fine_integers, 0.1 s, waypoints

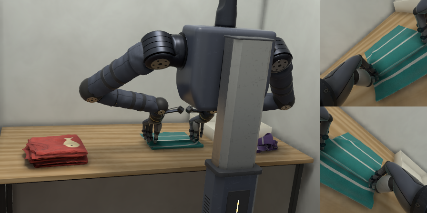R 448 -110 28, 3 4 -100, 100 3 3, 0, tips 14 36 126, 22 50 125, 4 51 125, -13 47 122, -28 49 109. L 447 83 28, 3 -3 -100, -100 4 -3, 0, tips 14 -37 125, 22 -50 126, 4 -51 126, -12 -47 122, -28 -49 109. Base. Camera -1134 630 610, 91 -32 -24, -32 -95 7
44790,-10957,2764,-21784,-22488,-754,0,1442,3626,12567,2162,4992,12546,430,5090,12530,-1262,4653,12192,-2798,4921,10921,44660,8261,2802,21717,-22619,670,0,1413,-3693,12532,2164,-5020,12558,365,-5115,12574,-1245,-4697,12180,-2751,-4892,10924,0,0,0

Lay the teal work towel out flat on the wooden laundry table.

45828,-10995,2198,-21817,-22524,-831,0,1658,5532,11902,2019,4049,12170,458,4758,12383,-1260,4734,12189,-2785,4997,10920,45680,8274,2190,21750,-22643,757,0,1591,-5482,11940,2034,-4148,12291,443,-4666,12362,-1244,-4718,12178,-2705,-4912,10909,-43,0,-1
